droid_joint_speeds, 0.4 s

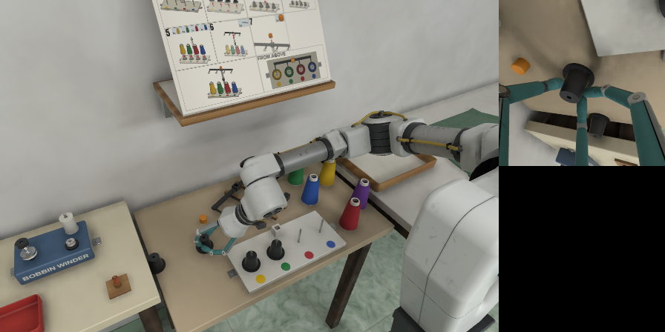R joints 68 10 -92 95 -142 60 140, 501 236 32, 42 42 -80, -70 71 0, 21, tips 0 -36 200, 6 5 200, -6 4 199. Torso joints 346. Camera -61 409 787, 68 -38 -63, -48 -88 2

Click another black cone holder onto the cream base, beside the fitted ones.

[0.01, 0.01, 0.01, 0.02, 0.01, 0.02, 0.00, 0.98, 0.000, 0.017, -0.003, -0.018, -0.008, -0.008, 0.012, -0.006, -0.006, 0.000]
